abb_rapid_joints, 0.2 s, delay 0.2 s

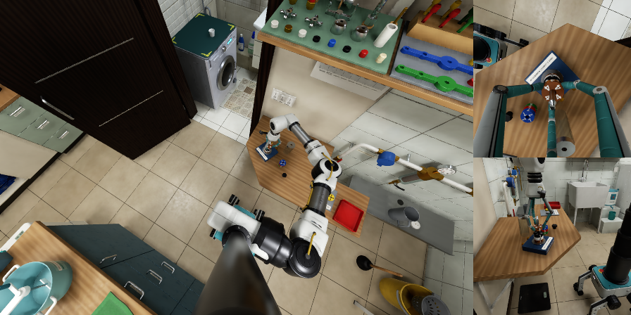R joints 76 8 -95 59 -99 77 -116, 587 63 897, 0 -1 -100, 98 -20 1, 38, tips 0 -25 197, 23 14 199, -22 12 199. Torso joints 477. Base. Camera 28 22 1976, 31 18 -93, 48 -88 0
MoveAbsJ [76.3,8.4,-94.5,58.7,-99.2,77.5,-116.4], vmax, fine, tool0;
g_MoveTo 38.2;
Set_thumb [0.0,-24.7,197.4];
Set_index [23.0,14.1,198.7];
Set_middle [-21.9,11.7,198.6];
Set_torso [477.3];
Set_base [0.0,0.0,0.0];

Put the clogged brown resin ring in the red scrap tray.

MoveAbsJ [83.4,12.3,-91.6,66.7,-95.4,84.6,-112.6], vmax, fine, tool0;
g_MoveTo 23.0;
Set_thumb [0.0,10.4,183.4];
Set_index [-24.8,-15.9,172.7];
Set_middle [26.2,-12.2,173.6];
Set_base [0.1,0.0,0.0];
